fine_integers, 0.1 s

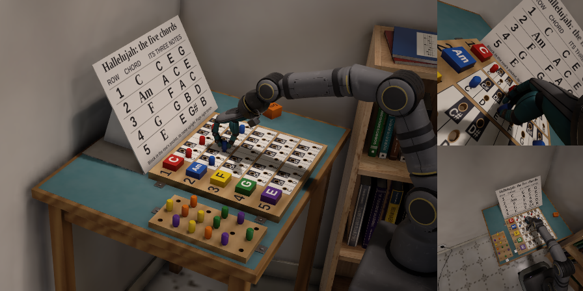R 599 -44 46, 0 0 -100, 100 0 0, 10, tips 12 28 104, 20 50 105, 5 51 105. Base. Camera 45 1283 918, 34 -78 -52, -90 -43 7
59903,-4445,4611,-22266,-22160,-16,960,1231,2838,10434,2008,5003,10458,498,5113,10509,0,0,0

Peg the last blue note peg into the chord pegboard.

59834,-4391,4283,-22463,-22357,27,0,1251,3419,10285,1971,4820,10395,491,4725,10371,-10,-2,0
